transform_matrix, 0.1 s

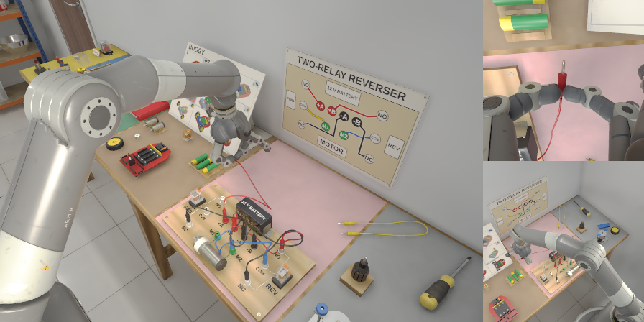R 708 151 921, 10 -4 -99, 98 -16 10, 2, tips 0 -16 157, 30 105 171, 0 9 160, -30 104 172. Base. Camera 212 -388 1553, 52 54 -66, 70 -72 -3
matrix: 0.158 0.983 0.098 0.708 0.987 -0.155 -0.036 0.151 -0.020 0.103 -0.995 0.921; gripper: 0.002; thumb: 0.000 -0.016 0.157; index: 0.030 0.105 0.171; middle: 0.000 0.009 0.160; ring: -0.030 0.104 0.172
base: 0.000 0.000 0.000

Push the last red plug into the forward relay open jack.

matrix: -0.100 0.991 0.093 0.704 0.992 0.106 -0.063 0.118 -0.072 0.086 -0.994 0.947; gripper: 0.000; thumb: 0.000 -0.011 0.155; index: 0.030 0.098 0.175; middle: 0.000 0.002 0.156; ring: -0.030 0.098 0.175
